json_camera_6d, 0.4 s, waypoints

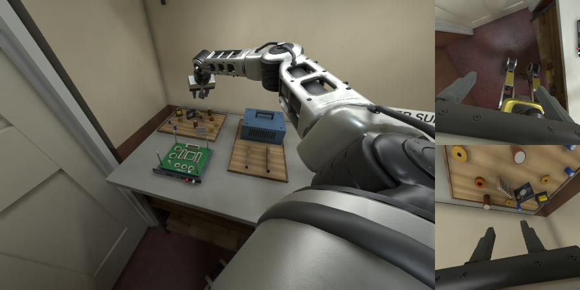R -84 -246 717, -17 22 96, -96 19 -21, 47. L -305 85 30, 0 74 67, 74 -45 50, 110. Base. Head -42 42. Camera 449, 0 -75 -67
{"right": {"position": [-0.084, -0.246, 0.717], "rotation": [0.232, 0.956, -0.181, -0.958, 0.193, -0.212], "gripper": 0.047}, "left": {"position": [-0.305, 0.085, 0.030], "rotation": [-0.675, -0.493, 0.549, 0.738, -0.450, 0.503], "gripper": 0.110}, "base": [0.000, 0.000, 0.000], "head": [-0.741, 0.730]}

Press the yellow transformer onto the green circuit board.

{"right": {"position": [-0.085, -0.246, 0.717], "rotation": [0.232, 0.956, -0.182, -0.958, 0.193, -0.211], "gripper": 0.047}, "left": {"position": [-0.306, 0.085, 0.030], "rotation": [-0.675, -0.492, 0.550, 0.738, -0.450, 0.503], "gripper": 0.110}, "base": [0.083, 0.004, 0.079], "head": [-0.740, 0.730]}
